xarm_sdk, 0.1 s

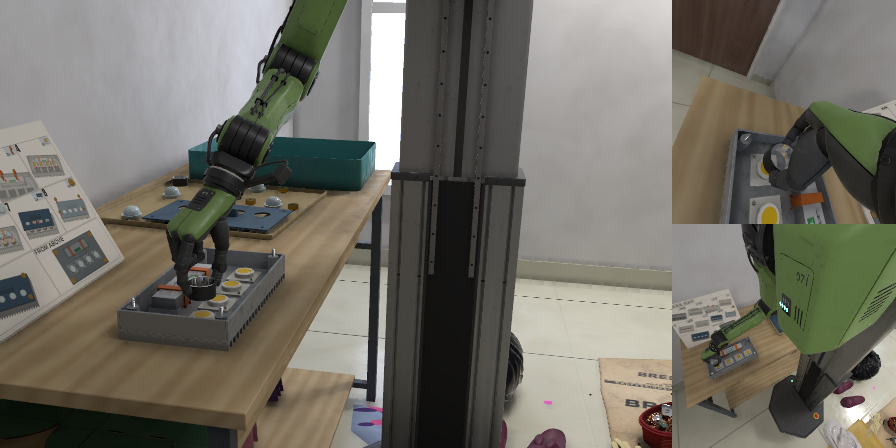R 394 -365 80, 1 -1 -100, 87 -49 1, 23, tips 16 21 124, 15 74 125, 6 45 63, -10 43 56. Base. Camera 1320 -8 461, -95 -16 -28, -17 99 2
arm.set_servo_cartesian([394.4, -365.3, 80.0, 179.4, 0.6, 60.8])
arm.set_gripper_position(208)
arm.move_thumb(15.5, 20.9, 124.2)
arm.move_index(14.9, 73.6, 125.4)
arm.move_middle(6.4, 45.1, 62.6)
arm.move_ring(-9.9, 43.3, 56.0)
base.move(0.0, 0.0, 0.0)

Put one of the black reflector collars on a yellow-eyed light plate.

arm.set_servo_cartesian([395.1, -365.2, 61.5, 179.8, 0.4, 61.0])
arm.set_gripper_position(76)
arm.move_thumb(16.2, 29.7, 122.6)
arm.move_index(15.8, 65.0, 124.1)
arm.move_middle(6.5, 45.2, 62.7)
arm.move_ring(-9.9, 43.4, 56.0)
